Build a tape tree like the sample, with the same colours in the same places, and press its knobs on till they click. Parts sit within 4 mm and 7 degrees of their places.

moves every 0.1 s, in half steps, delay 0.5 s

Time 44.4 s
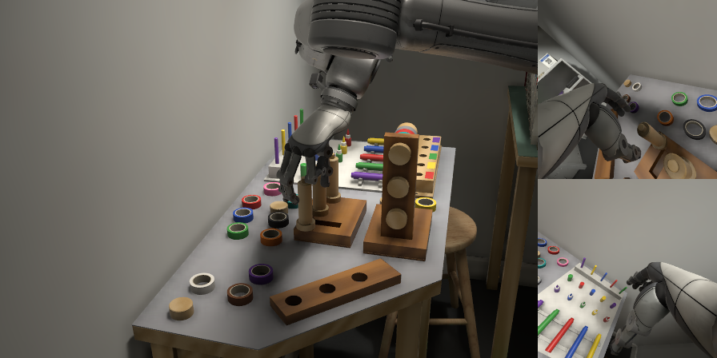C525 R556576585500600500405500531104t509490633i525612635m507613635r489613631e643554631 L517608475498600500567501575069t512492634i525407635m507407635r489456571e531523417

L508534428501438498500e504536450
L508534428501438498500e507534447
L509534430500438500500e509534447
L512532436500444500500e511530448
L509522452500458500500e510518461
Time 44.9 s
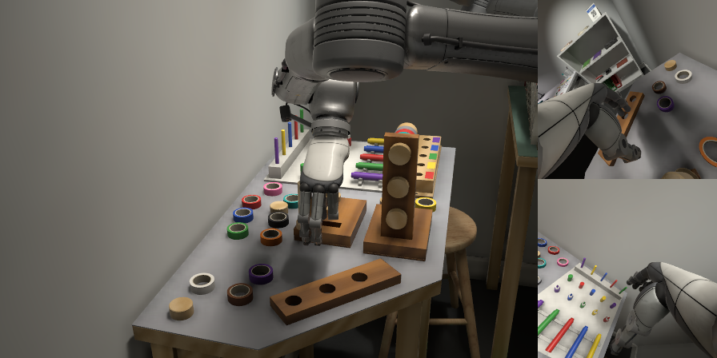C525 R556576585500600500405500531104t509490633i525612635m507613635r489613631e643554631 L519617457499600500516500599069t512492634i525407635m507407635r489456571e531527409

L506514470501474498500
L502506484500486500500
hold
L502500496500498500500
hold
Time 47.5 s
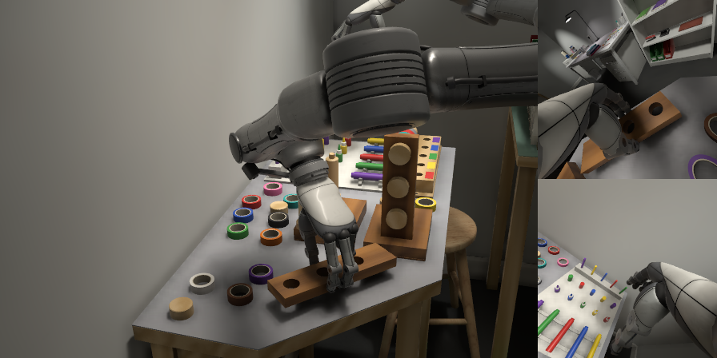C525 R556575585500600500405500531104t509490633i525612635m507613635r489613631e643554631 L521626442500600500448500585049t513483634i526417635m507417635r489456564e533538395

L519452610502474501500t506449480
L516476613501476498500t506449480
L513494609501478498500t506449480
L509508582502484501500t506449480
L506512548t506449480
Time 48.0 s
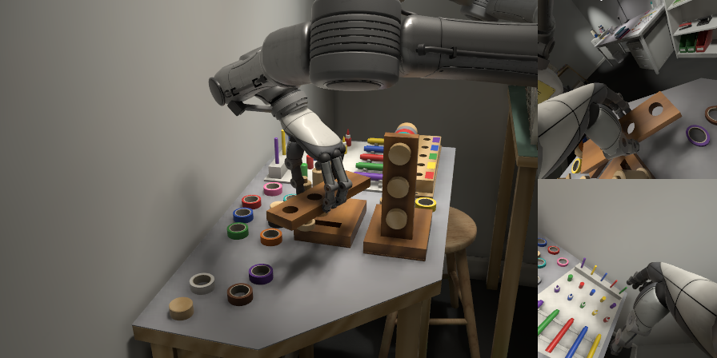C525 R556576585500600500405500531104t509490633i525612635m507613635r489613631e643554631 L520604467500600499425500566049t513483634i526418635m507417635r489454561e530529413

L504512517502496501500t505449480
L501508503t505449480
Lt505449480
L501500498502500501500t505449480
Lt505449480
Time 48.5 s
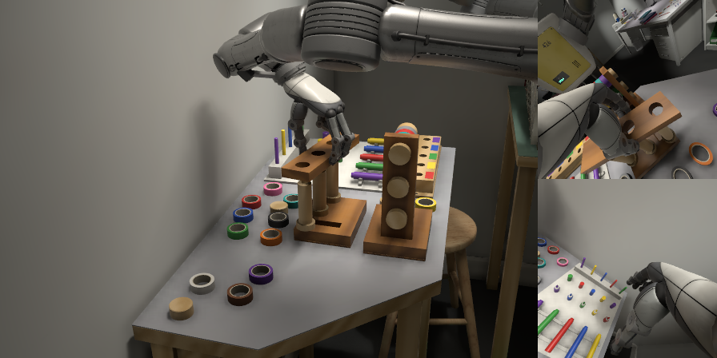C525 R556576585500600500405500531104t509490633i525612635m507613635r489613631e643554631 L523598495501600499413501550049t513483634i526418635m507417635r489454560e529531434

Lt505449480
Lt505449480
Lt505449480
L502498496t505449480
L502502496502500501500t505449480
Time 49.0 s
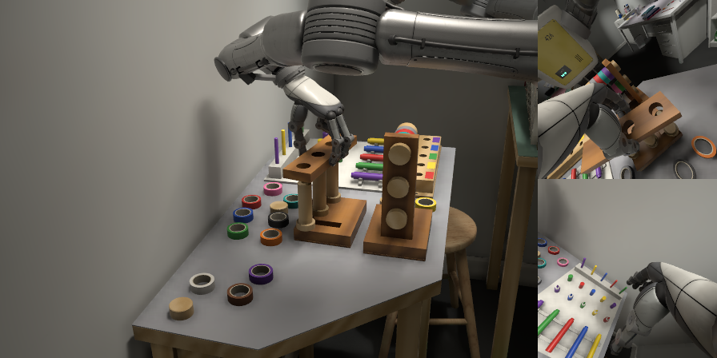C525 R556576585500600500405500531104t509490633i525612635m507613635r489613631e643554631 L523600498500600499412501548049t513483634i526418635m507417635r489454560e529532437

L500506494504500500500t505449480
L500510494t505449480
L502510496t505449480
L501508498t505449480
L501506498t505449480
L502504496t505449480
L504502495t505449480
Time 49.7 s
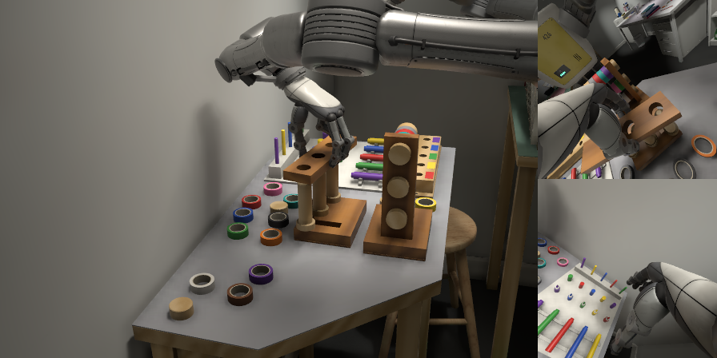C525 R556576585500600500405500531104t509490633i525612635m507613635r489613631e643554631 L523601497500600501412500548049t513483634i526418635m507417635r489454560e529533436

L504502495t505449480m499527490
L503504497t505449480
L503506499t505449480
L502510501t505449480
L501516498t505449480
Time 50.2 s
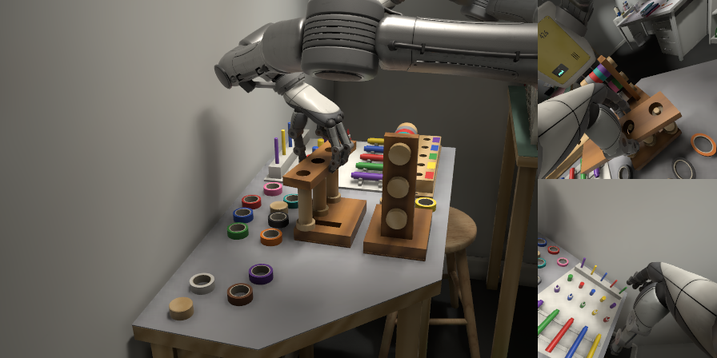C525 R556576585500600500405500531104t509490633i525612635m507613635r489613631e643554631 L523604497500600501412500548049t513483634i526418635m507417635r489454560e529534435

L499524497t505449480
L499530497t505449480
L499532497t505448480
Lt506448480
L500522496t506448480
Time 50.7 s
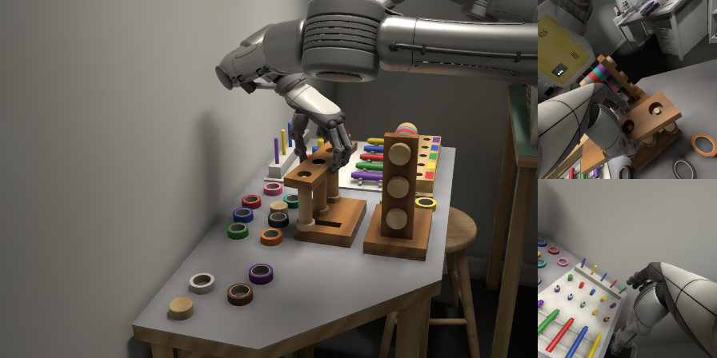C525 R556576585500600500405500531104t509490633i525612635m507613635r489613631e643554631 L524604497500600501412500548049t513483634i526418635m507417635r489454560e529535435

Lt506448480
Lt506448480
L499516497t504459488i498521495m499521494
L499510497t501486498i499507499m500507499
L499502497t500501500i500499500m500501500
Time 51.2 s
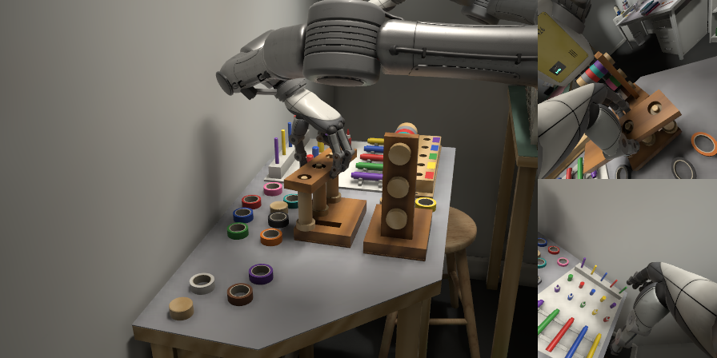C525 R556576585500600500405500531104t509490633i525612635m507613635r489613631e643554631 L524607497500600502412500548049t513483634i526418635m507417635r489454560e529536436

L502500496m500499500
L502498496
Lt500499500i500499500
L502492496t500502500i500498500m500498500
L503484499t499505499i500493500m500494500r500501503
L503476499t499504500i500494500m500493500r500502506
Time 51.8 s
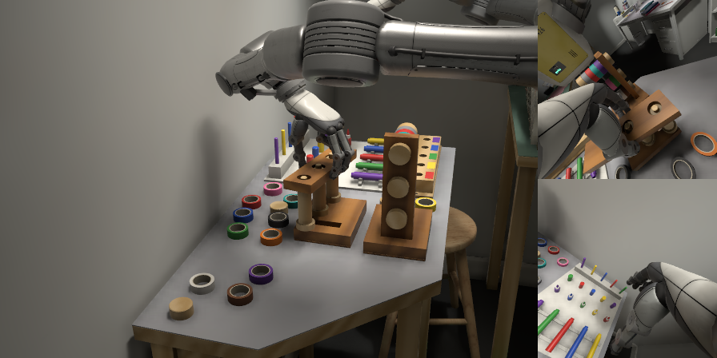C525 R556576585500600500405500531104t509490633i525612635m507613635r489613631e642554631 L523607497501600501412500548053t513485634i525416635m507416635r489454560e529537436

L501474498499500502500t500501500i500497500m500497500r500503507
L501476498497502501500t500497500i500501500m500501500r500501506
L501486498i500502500m500503500r500500505
Li500502500r500500503
Lr500500502
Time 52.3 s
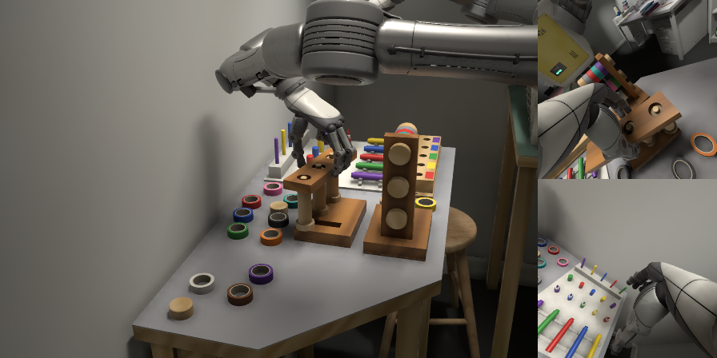C525 R556576585500600500405500531104t509490633i525612635m507613635r489613631e643554631 L523605497500600501412500548061t512489633i526411635m507411635r489455562e529536435

Li500501500
Lt500498500i500502500m500502500
Lt501495500i500505500m500505500
Lt501492501i500508500m500508500
Lt502490501i500510500m500510500
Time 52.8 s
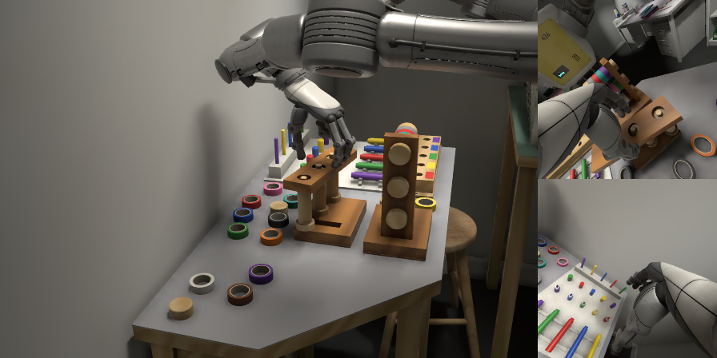C525 R556576585500600500405500531104t509490633i525612635m507613635r489613631e643554631 L523602497500600500413500549059t512487634i526411635m507412635r489456571e529533436

Lt502490500i500510500m500511500
Lt501496500i500505500m500505500
Lt501497500i500504500m500504500
Lt500497500
Lt500495499i500503500m500504499
Lt502481495i499510498m499510497r500500498
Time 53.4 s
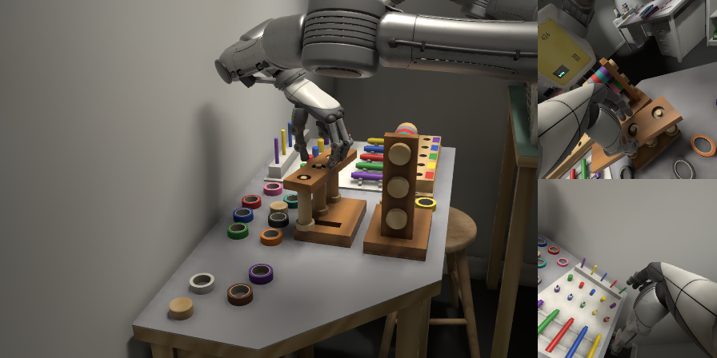C525 R556576585500600500405500531104t509490633i525612635m507613635r489613631e643554631 L523602497500600500413500549039t514477634i526422635m507422635r489456571e529533436

Lt500499500i500501500m500501500r500501500
L502500496i500497500m500496501r500500501
L502506496t498509502e501500509
L502516496
L503524499
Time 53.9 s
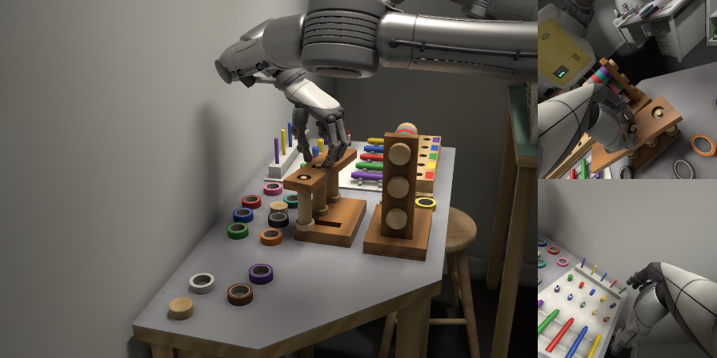C525 R556576585500600500405500531104t509490633i525612635m507613635r489613631e643554631 L523602497500600500413500549027t515471634i526428635m507428635r489456571e529533436

L501536498
L501552498i500500501
L501560498t500495499m500502499r500500499
L501562498t501486497i499503499m500506498r500500497
L501560498t502477494i499508498m500510497
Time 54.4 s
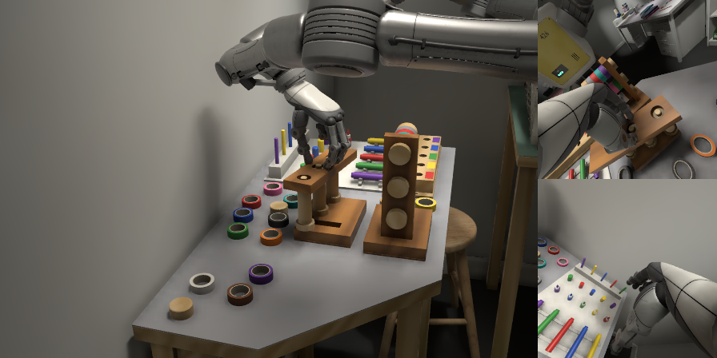C525 R556576585500600500405500531104t509490633i525612635m507613635r489613631e643554631 L523603497500600500413500549026t515470634i525428635m507428635r489456572e529533436

L501560498t502476493i499510498m500509497r500500497
L503560497t502480494r500500497
L504564495t501485495i499505499m500506498r500500497
L502562494t500489497i499502500m500503499r500500497
L502558494t500493498i499500500m500501500r500499497
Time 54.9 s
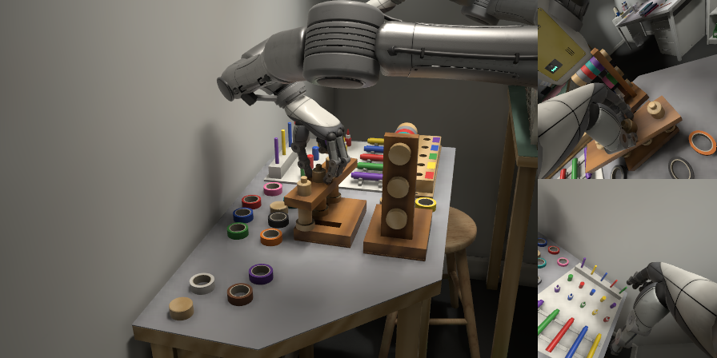C525 R556576585500600500405500531104t509490633i525612635m507613635r489613631e642554631 L523611497500600500413500549022t516468633i525428634m507431634r489456570e529537437

L502546496t500495499i500499501r500499497
Lt500495499m500501500r500499497
Lt500491499i500501501m500503500
Lt501484496i499504499m499506498r500499498
L502530494t501487497i499504500m500505499r500499499
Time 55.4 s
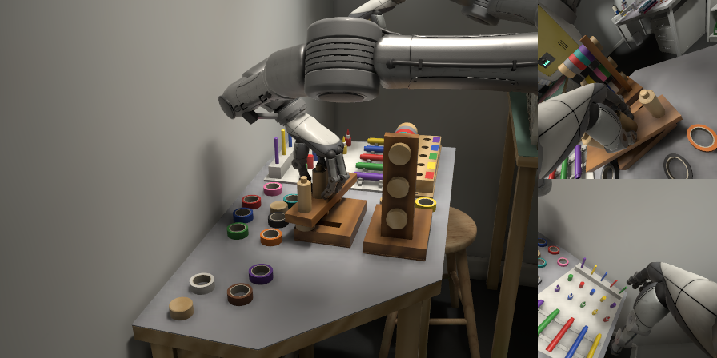C525 R556576585500600500405500531104t509490633i525612635m507613635r489613631e642554631 L523620497500600500413500549019t516466633i525431633m507432633r489456565e529543439

L502516494t500496499i500501500m500502500r500500501
L504504495t500501500i501500500m500499500
L504500495t500501500i500499500m500499500
L503496497t500501500i500499500m500498500
L503478497t500501500i500498500
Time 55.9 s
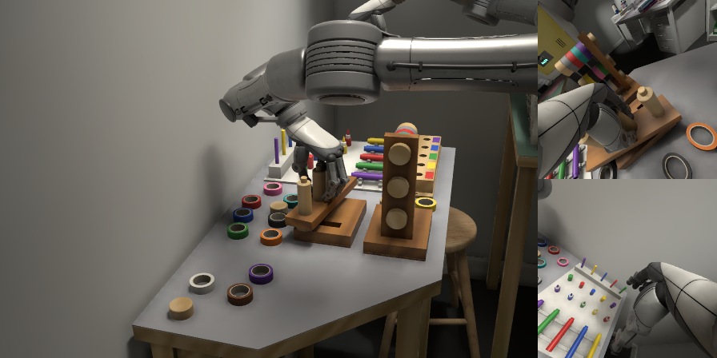C525 R556576585500600500405500531104t509490633i525612635m507613635r489613631e642554631 L523621498499600500413499549018t516466632i525431633m506431634r489454561e529544439

L503454497t500503500i500497500m500497500
L502428496t499509501i500492501m500491501r500501502
L502418496t498513501i500488501m500487501r500501505
L500436489500506500500t498511501i500490501r500501506
L498464480500514500500i500494501r500501506
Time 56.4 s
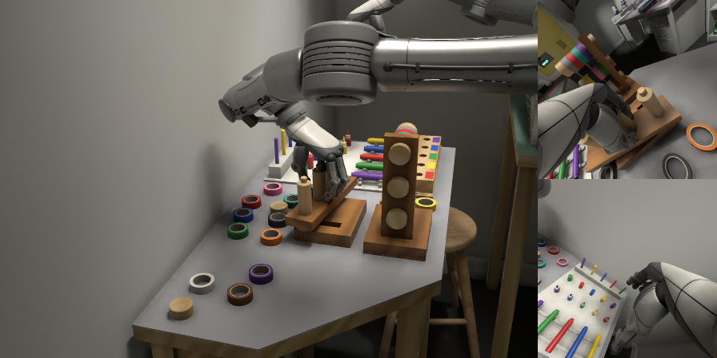C525 R556576585500600500405500531104t509490633i525612635m507613635r489613631e642554631 L523620497500600500413500549022t516468632i526430634m507430634r489455562e529543438

L492494466500526500500m500498500
L486508455500538500500t500502500i500499500r500500502
L478516450498546499500i500499500r500500501
L473516454498550499500e504478506
L467516460500556500500e506466516
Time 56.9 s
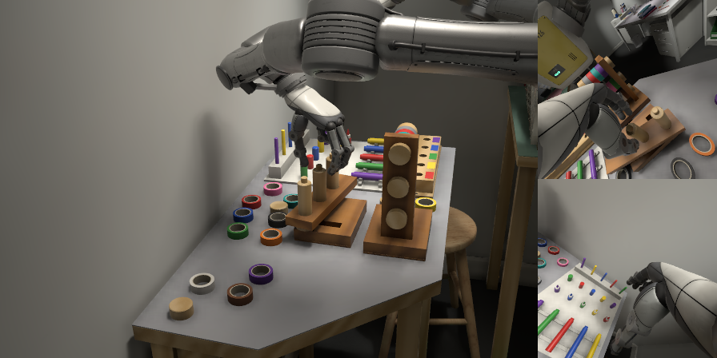C525 R556575585500600500405500531104t509490633i525612635m507613635r489613631e643554631 L523604496500600500414499551048t513481634i526417635m507416635r489456568e529534436

L460514466499560502500
L457514469499562502500
L456516471499564502500
L460516472499566502500
L466516473499566502500
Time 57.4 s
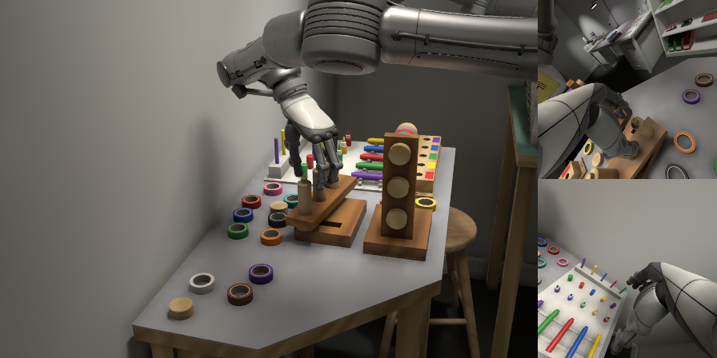C525 R556576585500600500405500531104t509490633i525612635m507613635r489613631e643554631 L518607486501600501439500579052t513484634i526415635m507415635r489457571e529531433

L473516471501564503500
L476518468502564501500
L481518468500564500500
L484518470499564502500
L486516470499566502500
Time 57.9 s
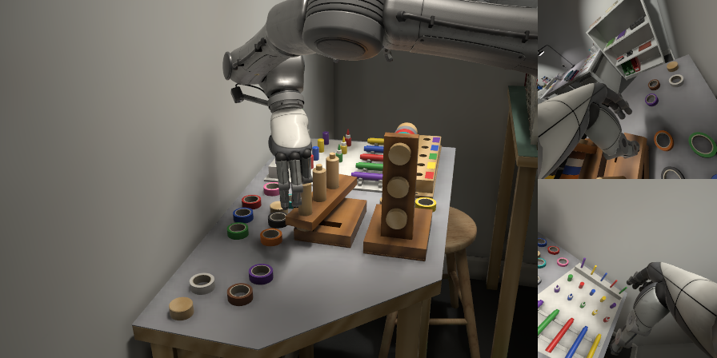C525 R556576585500600500405500531104t509490633i525612635m507613635r489613631e643554631 L507611478500600500491500600052t513484634i526415635m507415635r489457571e530525433

L489516469502566501500
L492516468502564501500
L493518469502564501500
L493516469499564502500
L493516469499564502500
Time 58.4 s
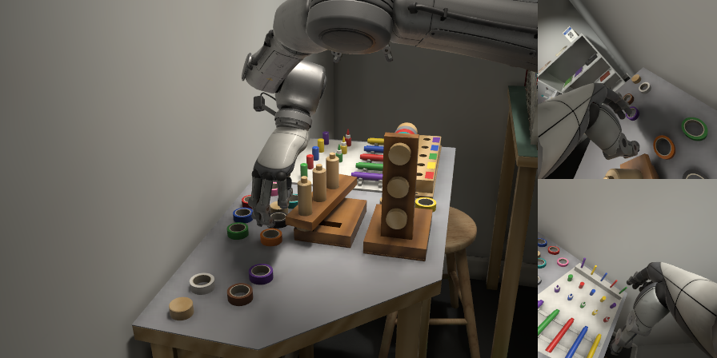C525 R556576585500600500405500531104t509490633i525612635m507613635r489613631e643554631 L501616471500600500548500588052t513484634i526415635m507415635r489457571e531521424

L493516469502564501500
L493518469502564501500
L492518468502564501500
L492518468500564500500
L491516470500562500500
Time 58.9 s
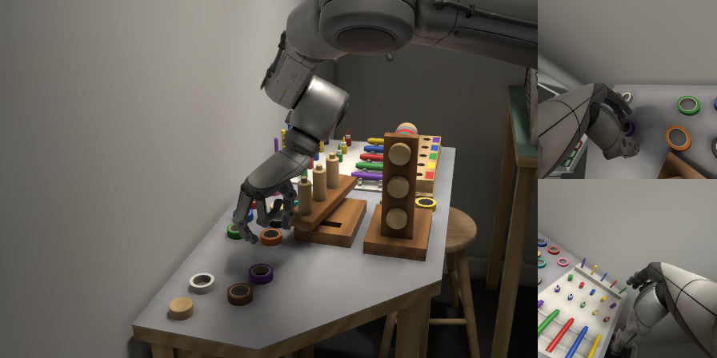C525 R556576585500600500405500531104t509490633i525612635m507613635r489613631e643554631 L498621464500600500588500547052t513484634i526415635m507415635r489457571e533518409

L494514474502558501500e519502454
L494510478503544499500e514498471
L495506485503528499500e508496486
L497504492502514501500
L500500496502506501500
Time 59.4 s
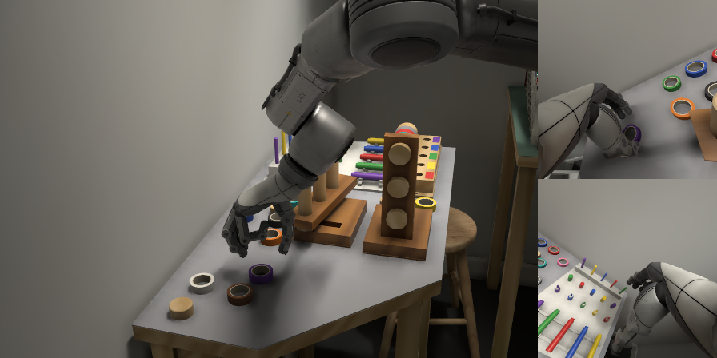C525 R556576585500600500405500531104t509490633i525612635m507613635r489613631e643554631 L496626456500600499599500490052t513484634i526415635m507415635r489457571e538518391

hold
hold
hold
hold
hold
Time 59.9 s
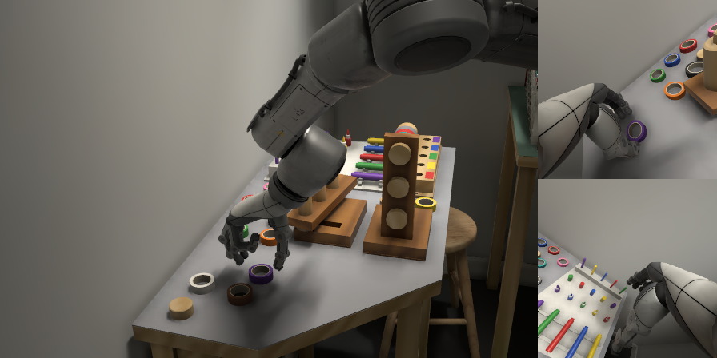C525 R556576585500600500405500531104t509490633i525612635m507613635r489613631e643554631 L495628453500600500592500461052t513484634i526415635m507415635r489457571e542518384

L502500501
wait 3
L504510500498500499500t501496500i500504500m500503500
L506522500t501493500i500507500m500507500
L504528502t502490500i500510500m500509500
L501524498t501496500i500505500m500504500
L503514499t500498500i500504500m500504500
Li500501500m500501500
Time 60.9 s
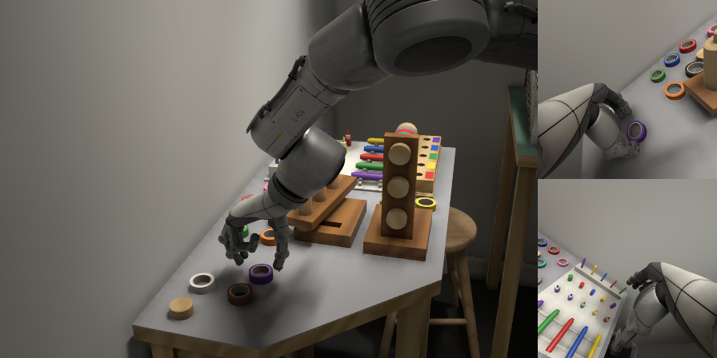C525 R556576585500600500405500531104t509490633i525612635m507613635r489613631e643554631 L495628453500600501592500461052t513484634i526415635m507415635r489457571e542518383

L503500499t500493499i499504499m500503499r500500498
Lt501487497i499506498m500505498r500500497
L501494498t501486497r500500497
L502486501t501486498i499507499m500507499r500500497
L508470508t501487498r500500497
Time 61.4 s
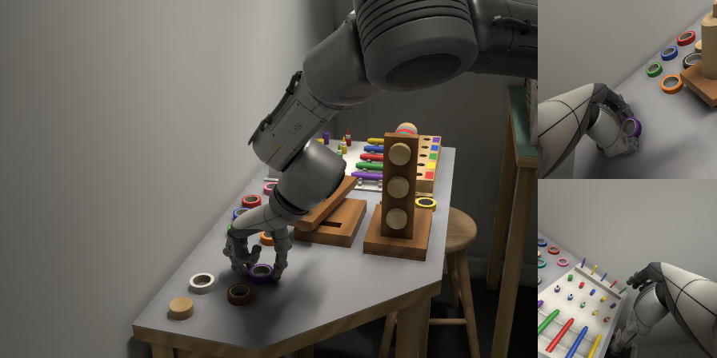C525 R556576585500600500405500531104t509490633i525612635m507613635r489613631e643554631 L495634453500600500592500461037t514477634i526424636m507423635r489457571e540522385

L514454514t501487498m500507498r500500497
L526434532t501487497r500499497
L536418550t501487497r500499497e509448521
L544410561t501487497r500499497e508440532
L547410565t501487497
L546416560t501487497r500499498
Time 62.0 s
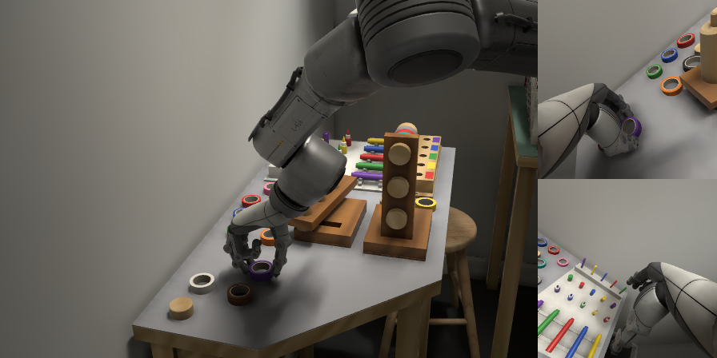C525 R556576585500600500405500531104t509490633i525612635m507613635r489613631e643554631 L495631453500600500592500461034t514475634i526425635m507424635r489457566e541520384

L543424557500502500500t501487497
L543444563t501487497r500498499
L543468568t501487497
L535490556t500487497e486488559
L522502535t500487497
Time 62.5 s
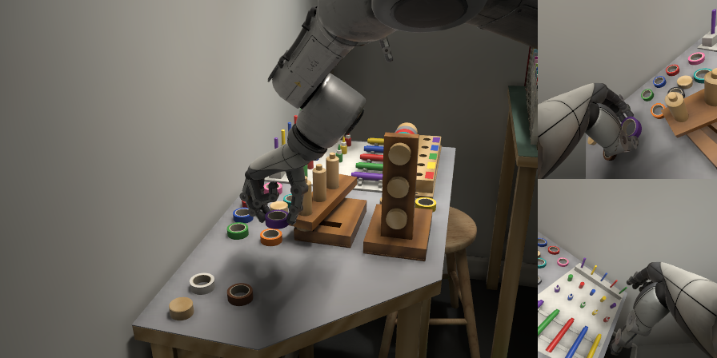C525 R556576585500600500405500531104t509490633i525612635m507613635r489613631e643554631 L504611466500600500592500461034t514475634i526425635m507424635r489455562e544507389

L511506515t500487497
L506506502t500487497
Lt500487497
Lt500487497
Lt500487497
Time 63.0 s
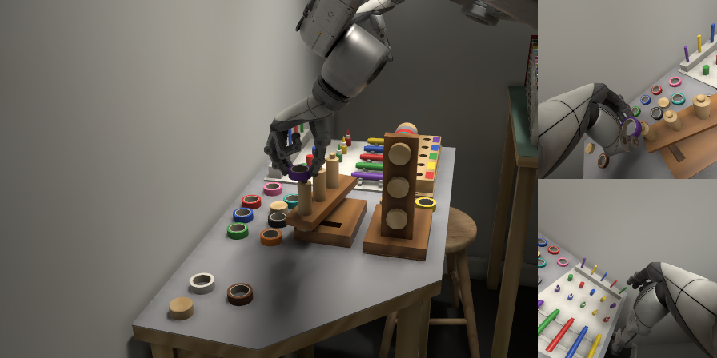C525 R556576585500600500405500531104t509490633i525612635m507613635r489613631e643554631 L514599482500600500592500460034t514475634i526425635m507424635r489453560e543499400

L501498498500498500500t500487497
Lt500487497
Lt500487497
Lt500487497
Lt500487497
Lt500487497
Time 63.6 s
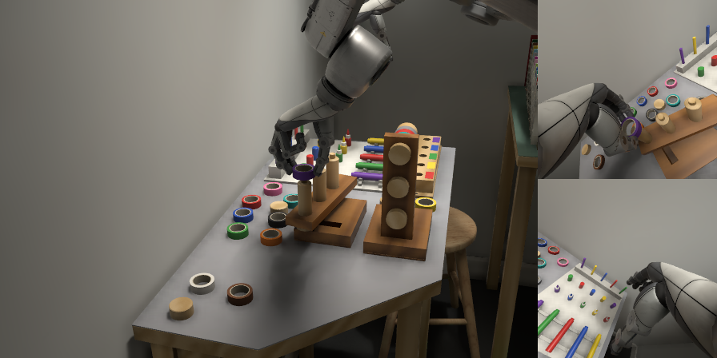C525 R556576585500600500405500531104t509490633i525612635m507613635r489613631e643554631 L516601484500600500592500460034t514475634i526425635m507424635r489453560e542500403

L502498496t500487497
Lt500487497
Lt500487497
Lt500487497
Lt500487497
L503506499t500487497
L503520499502500501500t500487497
L503536497t500487497
L502550496502500501500t500487497
L501558498t500487497
L503560499t500487497
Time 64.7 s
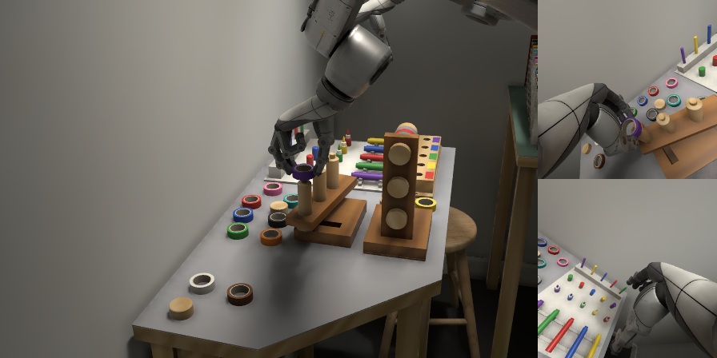C525 R556576585500600500405500531104t509490633i525612635m507613635r489613631e643554631 L516600484500600500592500461034t514475634i526425635m507424635r489453560e543499402

L503552499t500487497
L503540497t500487497
L502526496t500487497
Lt500487497
Lt500487497
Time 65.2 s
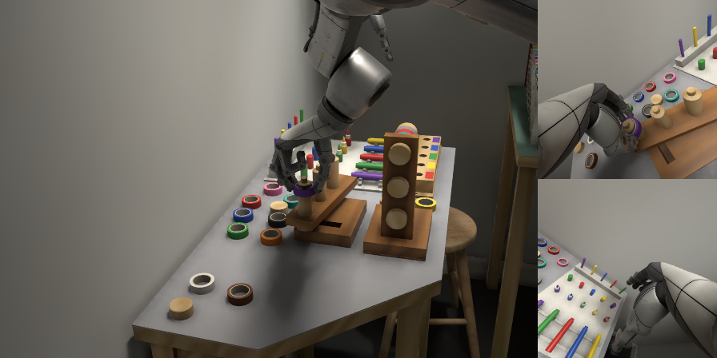C525 R556576585500600500405500531104t509490633i525612635m507613635r489613631e643554631 L516611484500600501592500461034t514475634i526425635m507424635r489453560e539506405

Lt500487497
Lt500487497
Lt500493499i500503499m500503499
Lt500500501i500501500m500501500
L501486498t500501500i500499500m500499500e504488506
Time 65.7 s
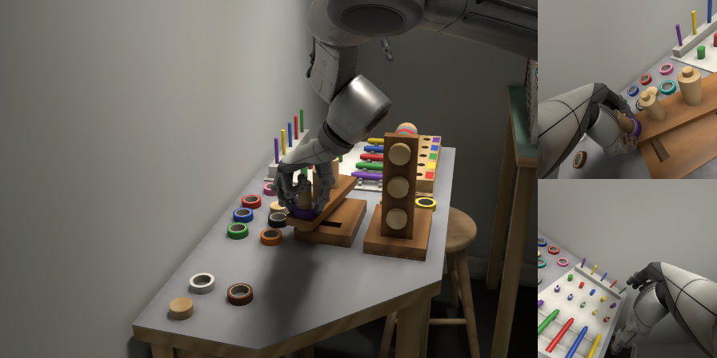C525 R556576585500600500405500531104t509490633i525612635m507613635r489613631e643554631 L516620484500600501592501461034t514475634i526425635m507424635r489453560e535513407

L501468498
L503444499t500500499i500499500m500499500
L503424499t500501500i500498500m500499500
L500426504500502500500t499505500i500494500m500494500
L498448516500504500500t499507500i500491500m500492500r500502505
L490474539500510500500t499505500m500494500
L478494562500518500500i500497500r500501506e488502549
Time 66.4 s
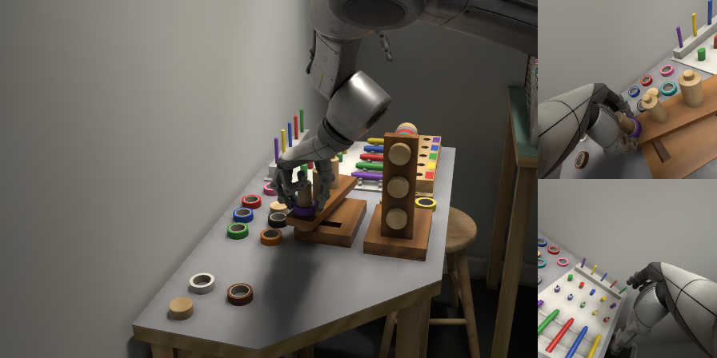C525 R556576585500600500405500531104t509490633i525612635m507613635r489613631e643554631 L516617484500600501592501461038t514477634i526424636m507423635r489453560e536510407

L469512569500524500500r500501506
L461528564500530500500r500501505
L467546558503530499500r500501504
L483564562502528501500
L501578570502526501500
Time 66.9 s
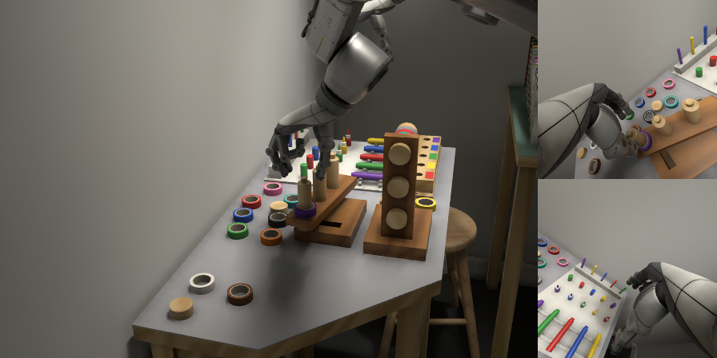C525 R556575585500600500405500531104t509490633i525612635m507613635r489613631e643554631 L515603486499600501591501459050t513483634i526416636m507416635r489455563e540502406

L515582573502524501500
L520572560502520501500
L520550541502514501500
L512528522502508501500
L507512509502504501500
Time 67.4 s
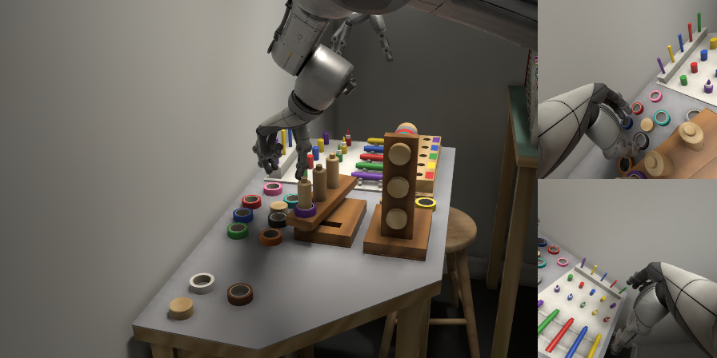C525 R556576585500600500405500531104t509490633i525612635m507613635r489613631e643554631 L507612505500600500578500438053t513484634i526415636m507415635r489456571e535510419

hold
L503502499
Le501498507
hold
hold
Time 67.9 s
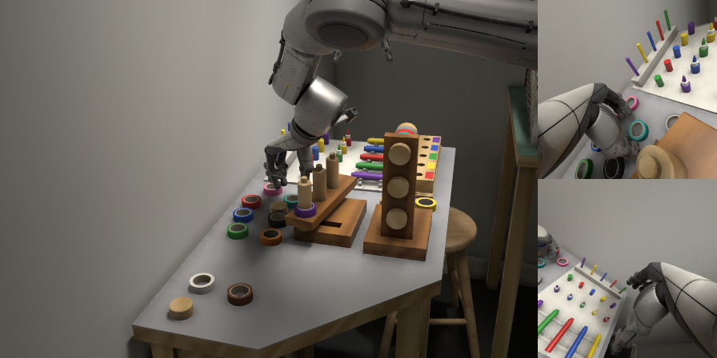C525 R556576585500600500405500531104t509490633i525612635m507613635r489613631e643554631 L510627519500600500568500426053t513484634i526415636m507415635r489456571e531522432

hold
L503510497t501497500i500504500m500503500
L504522495t501493500i500507500m500507500
L503528497t502490500i500510500m500510500
L502524496t501491501i500506500m500505500
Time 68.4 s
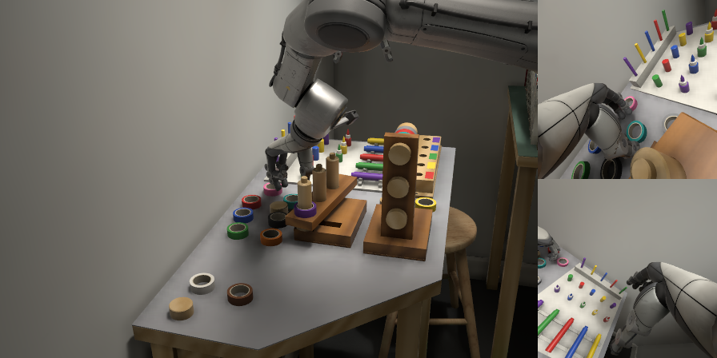C525 R556576585500600500405500531104t509490633i525612635m507613635r489613631e643554631 L510628520500600500567500426053t513484634i526415636m507415635r489456571e531522434

L501514498t500497500i500505500m500505500
Li499503499m500501499
Lt500494498i499505499m500504499r500500498
L503498497t501487497i499506498m500505498r500500497
L503494497t501486497i499507499r500500497
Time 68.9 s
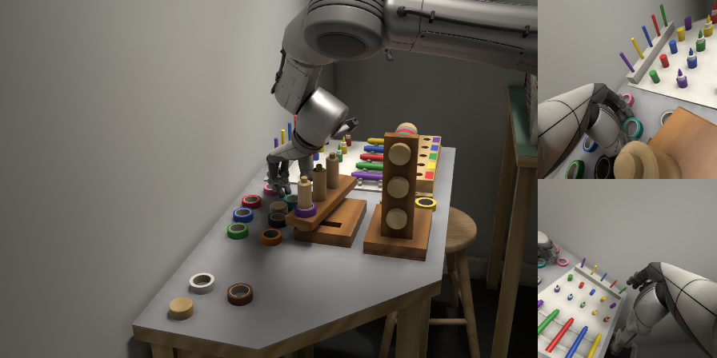C525 R556576585500600500405500531104t509490633i525612635m507613635r489613631e643554631 L511633520500600500567500426037t514476634i526423636m507423635r489456571e530525434

L502486496t501486497i499508498m500506498r500500497
L500470489t501486497r500500497
L498450478t501486497r500500497
L496428457498502499500t501486498m500506499r500500497
L493412439498504499500t501486498r500499497
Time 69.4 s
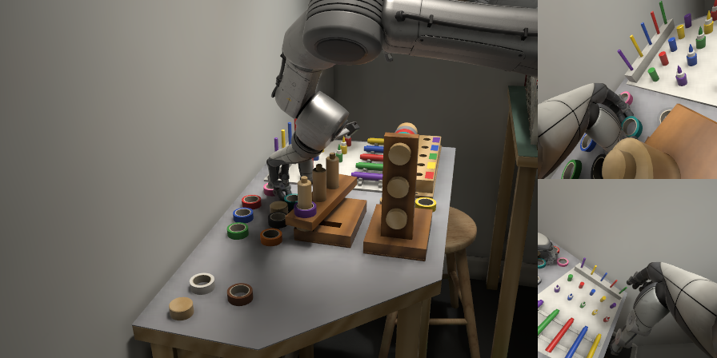C525 R556576585500600500405500531104t509490633i525612635m507613635r489613631e643554631 L511634520500600500567500426035t514476634i526424635m507425635r489456569e530527434

L500404426t501486497r500499497
L509406421t501486497r500499497e531432415
L517416427500498500500t501486497
L524430432t501486497r500499499
L527452425t501486497r499498499
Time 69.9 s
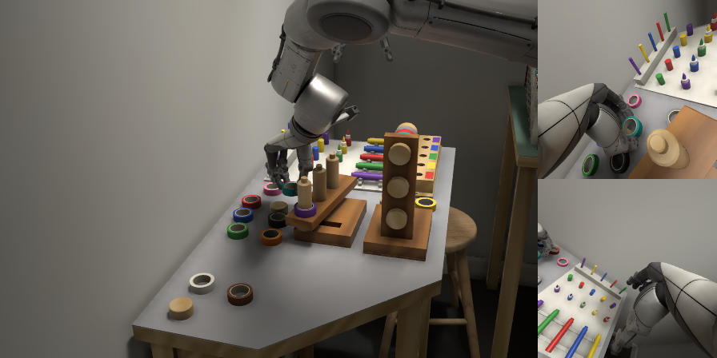C525 R556576585500600500405500531104t509490633i525612635m507613635r489613631e643554631 L510622514500600500566500425034t514476634i526425635m507425635r489456564e532519429

L526472418499498497500t500486497
L518492432t500486497
L510504454t500486497
L505508478t500486497
L506506492t500486497i499508499
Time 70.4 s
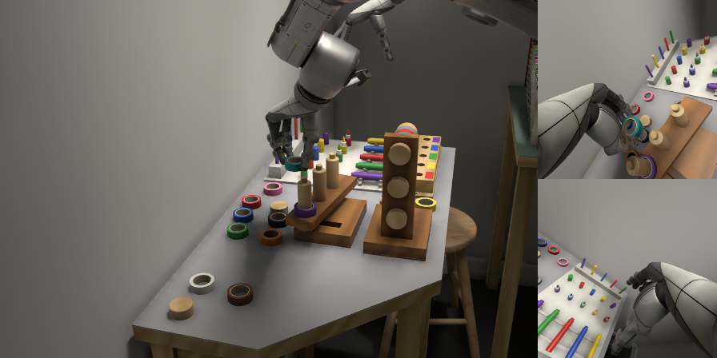C525 R556576585500600500405500531104t509490633i525612635m507613635r489613631e643554631 L513601496499600500566501425034t514475634i526425635m507425635r489454561e540502408

L503504497t500486497
Lt500486497
Lt500486497
Lt500486497
L503500499t500486497e499498508
